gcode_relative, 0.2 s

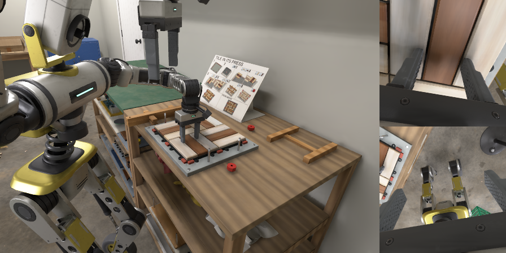R 394 -86 1258, 0 0 -100, 0 -100 0, 110. L 380 223 904, 0 0 -100, -70 -72 0, 54. Base. Camera 556 -538 1364, -20 86 -46, 97 23 2

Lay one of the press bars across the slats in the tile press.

T2 G91 G1 X-0.9 Y1.2 Z13.9 A0.0 B0.0 C-0.5 S60.1
